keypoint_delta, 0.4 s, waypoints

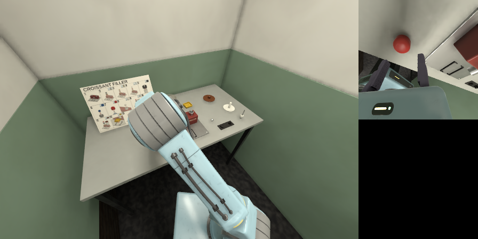R -108 562 437, 1 100 0, 32 0 95, 64. Base. Head 5 45. Camera 646, 0 71 70, 100 0 0

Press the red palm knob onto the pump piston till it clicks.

R495522485497500501501500499 B500500500 E500500
